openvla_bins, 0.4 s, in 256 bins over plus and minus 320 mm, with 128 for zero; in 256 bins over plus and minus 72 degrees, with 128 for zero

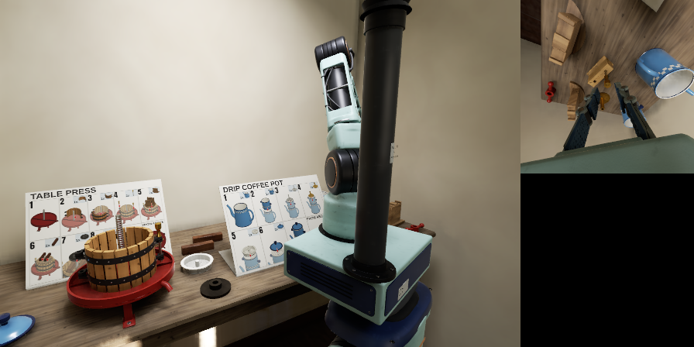R 412 74 1172, 14 87 47, -92 -6 39, 36. Base. Camera 481, -1 -98 -19

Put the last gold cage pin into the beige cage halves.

130 142 136 129 127 127 67 128 128 128
